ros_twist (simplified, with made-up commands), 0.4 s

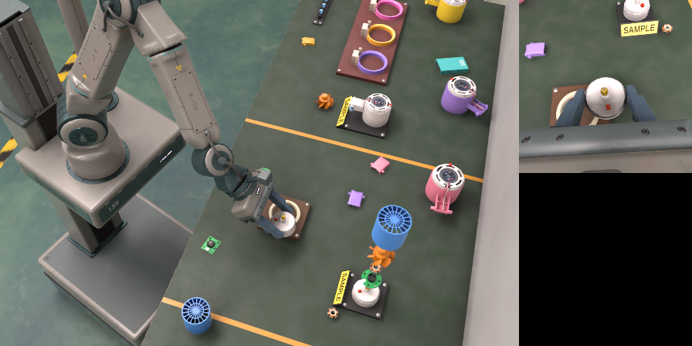R 592 82 67, 67 20 -71, 30 -96 1, 56. Base. Camera 925 -451 1140, -34 46 -82, 80 60 0

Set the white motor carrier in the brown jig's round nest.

twist: {linear: {x: -0.059, y: 0.076, z: -0.028}, angular: {x: 0.00, y: 0.00, z: 0.71}}
gripper: {position: 0.053}
cmd_vel: {linear: {x: 0.000, y: 0.000}, angular: {z: 0.000}}
